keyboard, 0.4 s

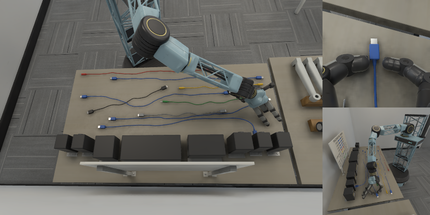R 498 965 414, 67 74 6, 18 -8 -98, 20, tips 0 -23 158, 30 125 157, 0 20 160, -30 125 156. Base. Camera 976, -7 92 38, 100 7 0

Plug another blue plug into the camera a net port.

> f5 w1 x2 thumb 0 2 0 middle 0 -3 0
